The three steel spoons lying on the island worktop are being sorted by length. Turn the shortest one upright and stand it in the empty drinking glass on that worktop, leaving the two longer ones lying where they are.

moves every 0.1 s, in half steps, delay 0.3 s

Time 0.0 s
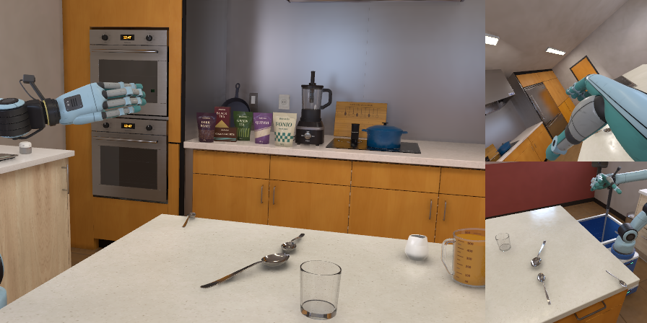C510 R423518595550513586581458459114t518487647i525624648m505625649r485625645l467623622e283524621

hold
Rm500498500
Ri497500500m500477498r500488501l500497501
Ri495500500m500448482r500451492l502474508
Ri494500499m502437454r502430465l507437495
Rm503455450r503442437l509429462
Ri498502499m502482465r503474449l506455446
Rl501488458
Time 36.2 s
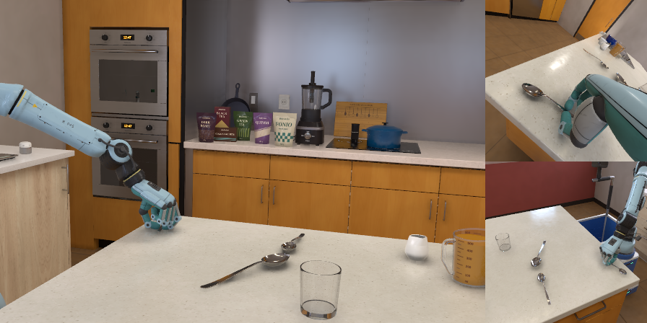C510 R444615631500600506600500493000t521545627i522567628m507553576r488550568l474549562e322513588

R498502501t500502499
Ri500497499
hold
R500500500
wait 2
R498496501493500501500
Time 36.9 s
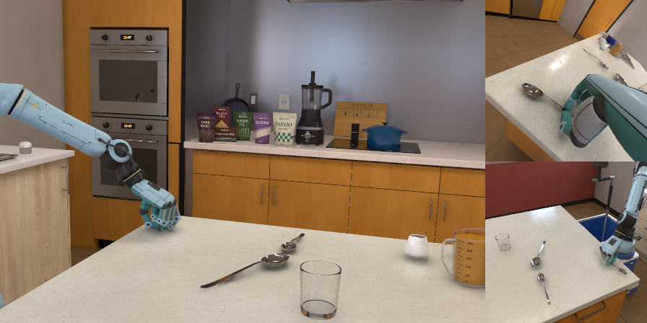C510 R444615631500600506600500493000t521546627i522567629m507553576r488550568l474549562e322513588

R498490501484500500500
R501480504473500500500
R502470506464500502500t500502500
R502466509459500501500m500500501r500500501
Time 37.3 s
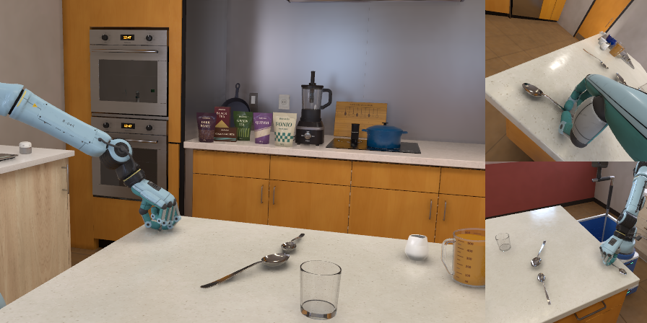C510 R444615631500600504600501493000t521546627i522567629m507553576r488550568l474549562e322513588

R501464510457500503500
R501466513456500504500l501500501
R500468516456500504500
R502468517456500504500
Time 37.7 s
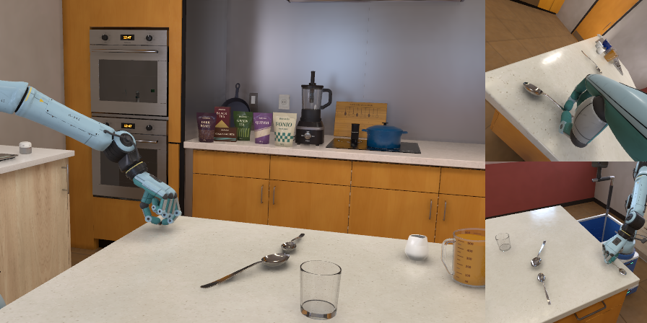C510 R444610631499599485600500493000t521546627i522567629m507553576r488550568l474549562e325513589

R503468519456500504500
R501470520456500504500
R501470523456500504500
R501460523457500503500
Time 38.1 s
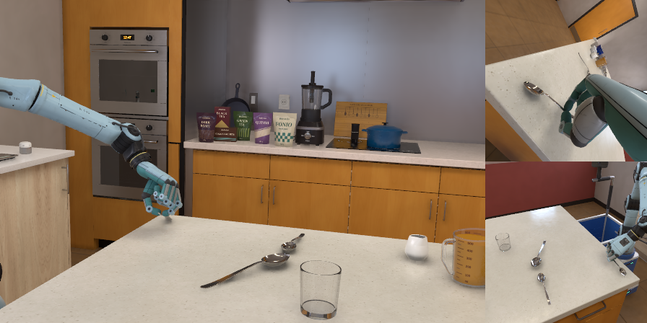C510 R444604633498591458600499493000t521546627i522567629m507553577r488550569l475549563e332513594

R501452523462500502500
R500456516473500502500
R501466507
Rt500501500i500499500m500500501
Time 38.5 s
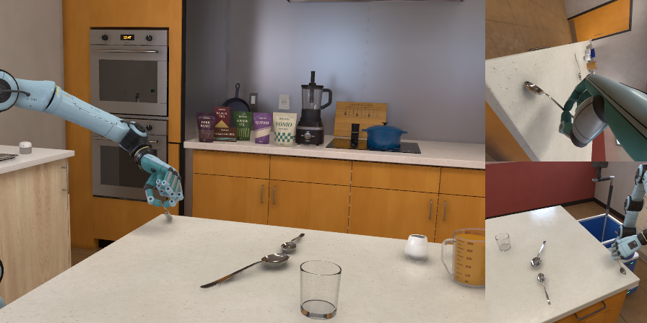C510 R445597635496576435600499493000t521546627i522567629m507553577r488550569l475549563e340514602

R500492500t500499501i500501502m500499511r500497510l500497508
Rt500502501i500498502m500499511
Rt500503501i500497501r500499507
Rt500501500i500499499
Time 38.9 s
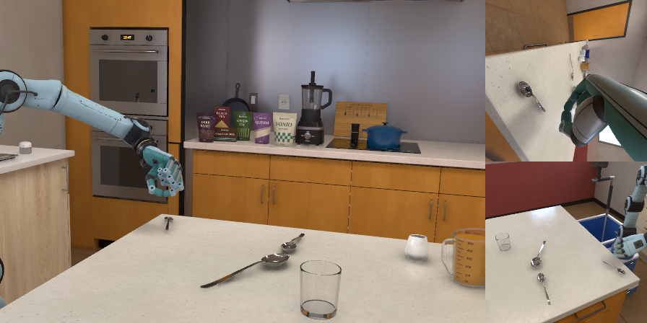C510 R445590637495568427600499493000t521548627i522565628m507553577r488550569l475549563e343515606

Rt500503499i500497498m500500498r500501498l501501498
R502502496506500500500t500501498i500498498m500500498l501501498
R503504492514498498500t500496500i500503500m500500499r500500499l501500500
R508506485526496499500t500490501i499509500m500500502r500499501
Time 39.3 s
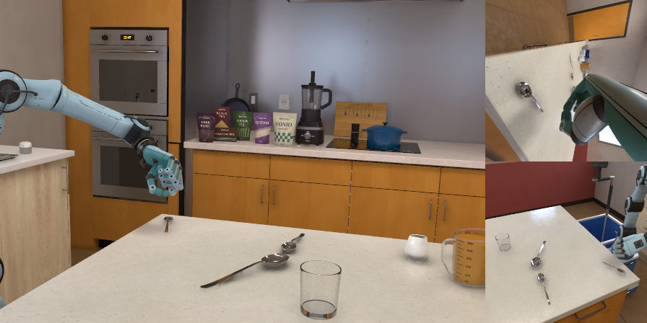C510 R445590637495568427600499493000t521549628i522564630m508552588r488548578l474546571e343515606

R508510482533494498500t500489502i499510501r500499502l500500502
R510514481538492498500t500492500l500500501
R509516479541492499500
R509518479541494499500
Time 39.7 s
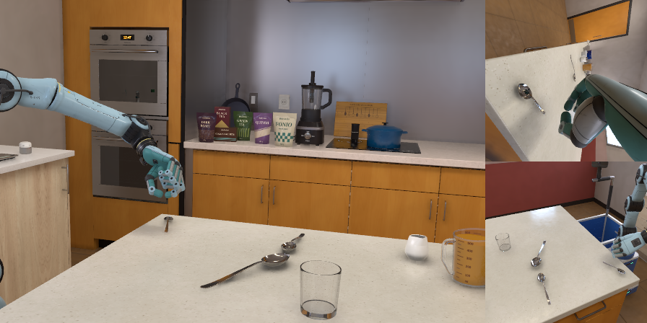C510 R446591636496575434600500494000t521543628i522570629m508552587r489548578l475546570e341514603

R507520481541494499500
R508524482541494499500
R507526483541492499500
R507528483541492501500
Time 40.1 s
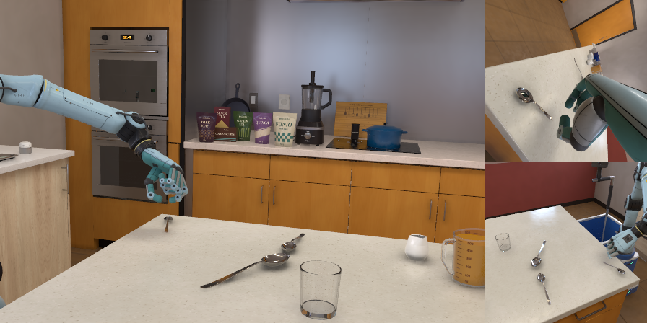C510 R447595633499589454600500499008t521537628i521574630m508552588r489547579l475547571e333513595

R505530485541494501500
R504532486541494501500
R502536487541494501500
R502538487534496500500
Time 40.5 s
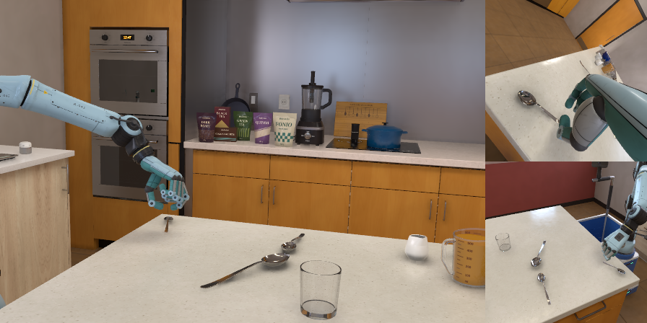C510 R449600631500598479600501504008t521537628i521574630m508552588r489547579l475547571e327513590

R505540490523498499500
R503538495513498499500
R500528497
R500516500
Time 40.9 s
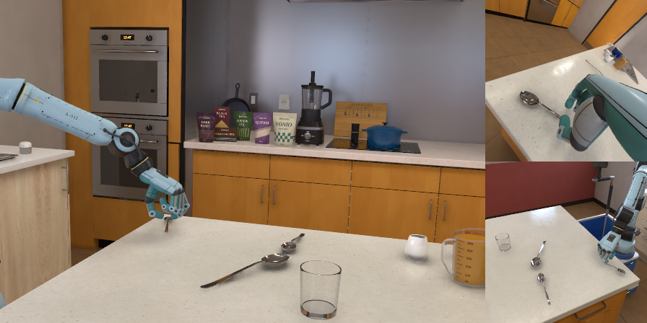C510 R449607630500600502600500507008t521537628i521574630m508552588r489547579l475547571e323513588

hold
hold
hold
R497508500
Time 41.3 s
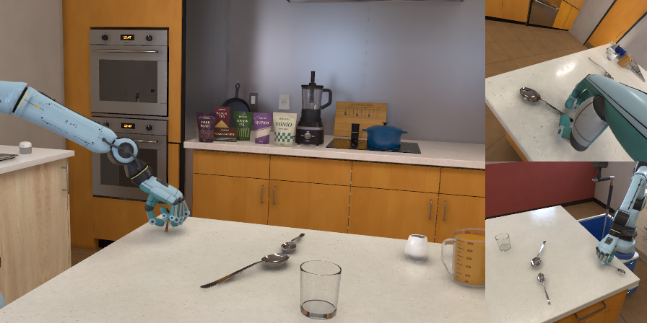C510 R450612630500600506600500508008t521537628i521574630m508552588r489547579l475547571e324513589

R497516500498500501500
R497518500
R500514500
hold
R500504500
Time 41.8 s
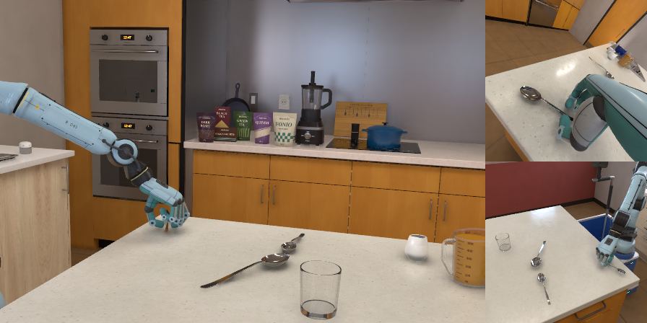C510 R450613630500600505600500508008t521537628i521574630m508552588r489547579l475547571e325513589

Rt500502500i500499500
Rt500505500i500495500
hold
Rt500504500
Ri500496501
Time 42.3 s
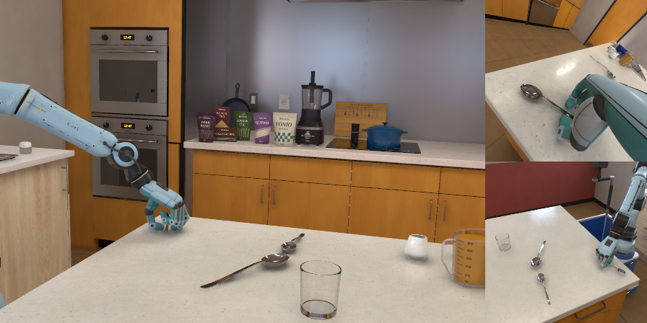C510 R450615630499600505600500508007t521537628i521574629m508552588r489547579l475547571e326513589

Rt500502501i500496501
Rt500503500i501496500
Rt500504500i501495500
Rt500504500
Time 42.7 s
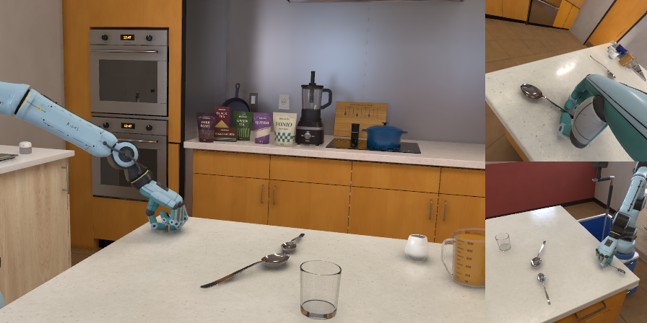C510 R450615630499600505600500508000t521543628i522569629m508552588r489547579l475547571e326513589

Rt500501499i500499499r500501499
Rt500502498i500498498m500500497r500500497l500500497
Rm500500496r500500496
Rt500503499i500497499l501500497
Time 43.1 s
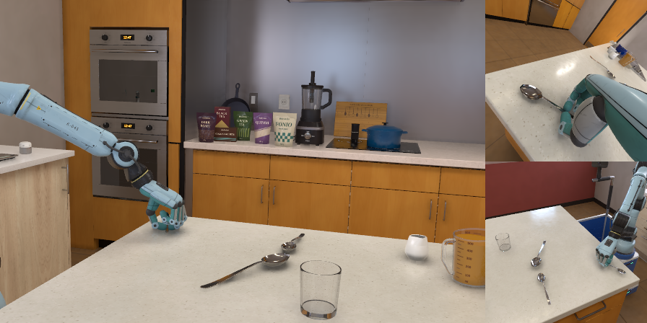C510 R450614630499600505600500508000t521545629i522565630m508552588r489547579l475547571e326513589

Rt501503499m500500496r500500496l501501497
hold
Rm500500496r499501497l500501497
hold
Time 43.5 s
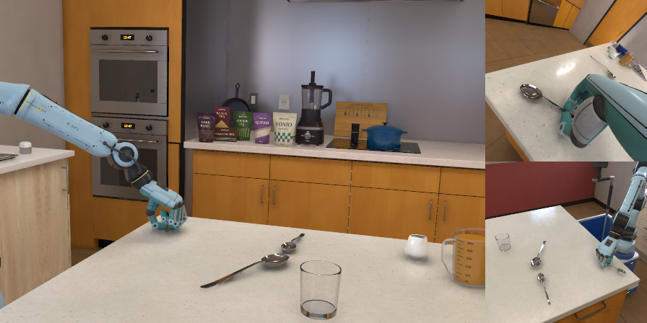C510 R450615630499600505600500508000t520545628i522565629m508552584r489547575l475547567e326513589

R497500500496498498500
R498496501490498498500m500501499r500502499
R498488501485500497500
R500482503479500497500
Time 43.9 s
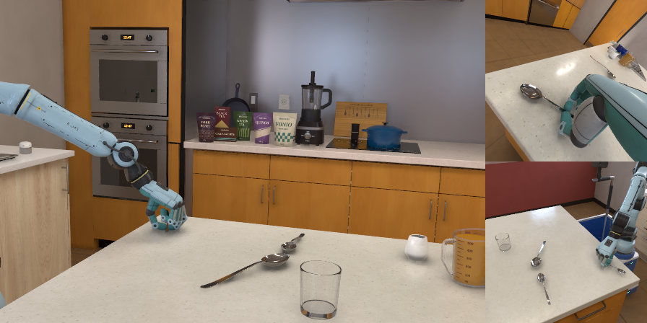C510 R450615630499600505600500508000t521545627i522565629m508552580r488548571l475548564e326513589

R501476504472500498500
R501474507469500498500
R499474508466500498500
R499472508466500498500
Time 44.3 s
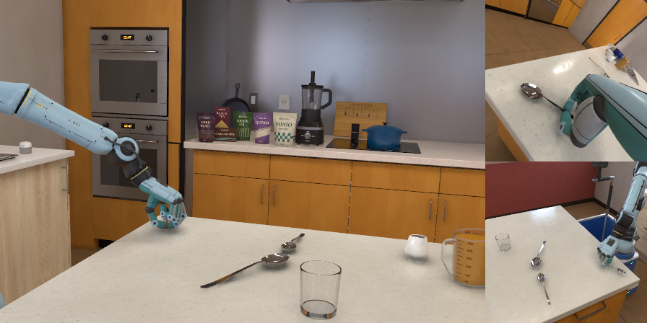C510 R449612630501600495600500508000t521545628i522565629m508553579r488550570l475548564e325513589

R498474510463500497500
R499472511465500496500
R499474514465500496500
R499474514466500498500
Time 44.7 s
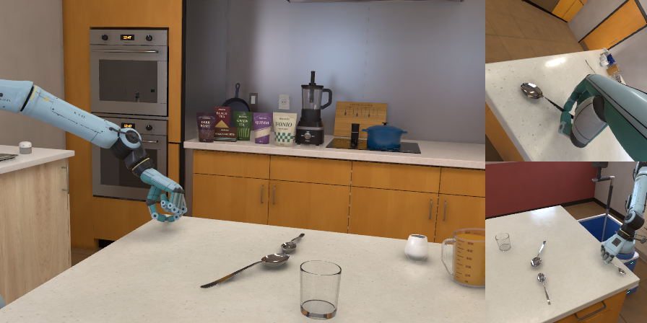C510 R449608630502596474600500508000t521545628i522565629m508553579r488550570l475548564e328513590

R500476516465500499500
R499474517465500499500
R499476520463500497500
R499472520465500496500
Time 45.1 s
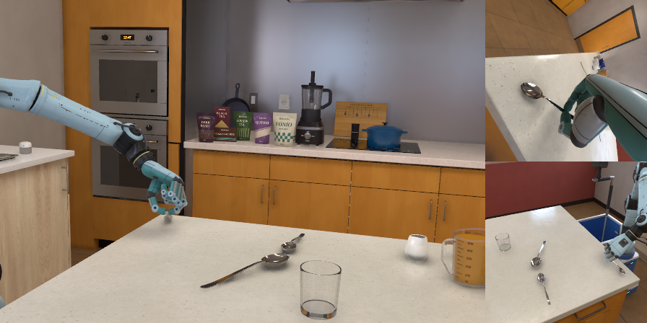C510 R449602632504588454600499508000t521545628i522565629m508553579r488550570l475548564e332514593

R499466520466500498500
R499458517470502499500
R499460511480500499500
R500470506
